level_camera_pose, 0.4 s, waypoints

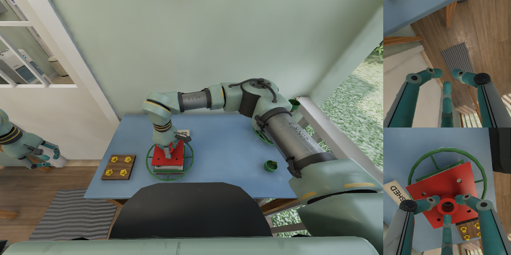R -97 484 298, 0 100 0, -78 0 -63, 34, tips 0 -24 146, 22 13 146, -23 13 146. L -593 499 258, 0 100 0, 15 0 -99, 23, tips 0 20 147, 17 -10 146, -17 -10 147. Base. Camera 598, 0 75 66, 100 0 0
R476621324500600500422500437034t500500500i500500500m500500500 L352625314500600500515500401023t500500500i500500500m500500500 B500500500

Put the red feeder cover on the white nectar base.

R476629324500600500422500437019t500512495i484491493m516491493 Lt500500499
